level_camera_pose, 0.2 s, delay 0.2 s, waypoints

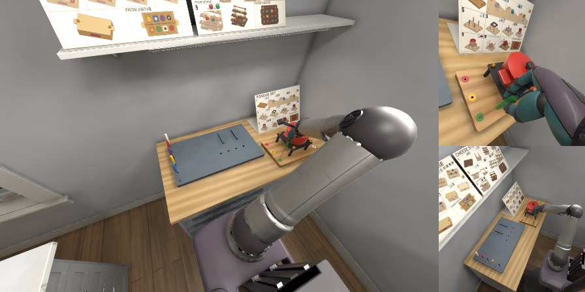R 401 605 575, 1 100 6, 48 -6 88, 4, tips 15 36 124, 24 55 126, 6 55 126, -10 39 60, -21 40 56. Base. Camera 833, 0 76 65, 100 0 0
R600651394501600506548494588004t500500500i500500500m500500500r500500500l500500500 B500500500

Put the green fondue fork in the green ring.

R601652392499599511548491587000t501510497i499495498m500494498r500500499l501500500
